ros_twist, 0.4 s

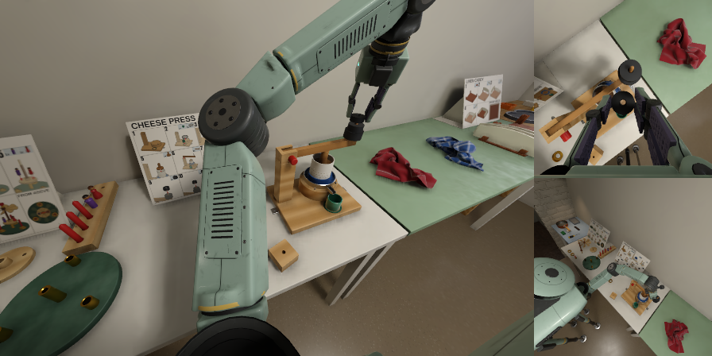R 602 -444 333, 27 -20 -94, -59 -81 0, 37. Base. Head -21 40. Camera 235 -31 506, 71 -27 -64, -36 -93 0

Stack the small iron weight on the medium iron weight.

twist: {linear: {x: 0.087, y: -0.112, z: 0.019}, angular: {x: 0.00, y: 0.00, z: -0.35}}
gripper: {position: 0.027}
cmd_vel: {linear: {x: 0.000, y: 0.000}, angular: {z: 0.000}}
head: {pan: 0.00, tilt: 0.00}
